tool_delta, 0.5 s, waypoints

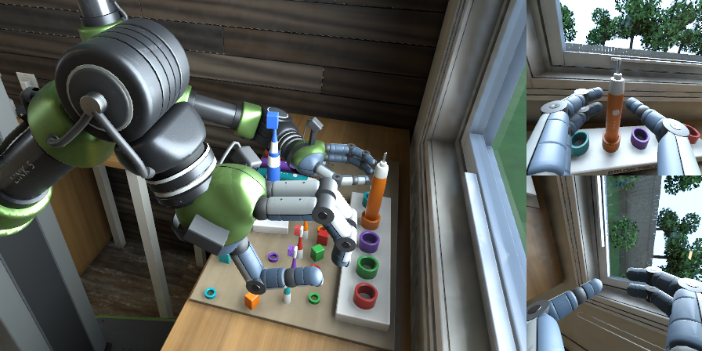R 68 282 243, 88 42 -20, 42 -90 -5, 29, tips 0 -24 129, 12 23 131, -12 23 131. L 203 466 642, 92 5 -39, -39 1 -92, 32, tips 0 25 145, 12 -24 146, -12 -24 147. Base. Camera 623, 1 60 80, 100 -1 0

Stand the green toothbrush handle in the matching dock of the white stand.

R500500501500500500501t500500500i500500500m500500500 L475448444510433502499t500499500i500500500m500500500 B500500500
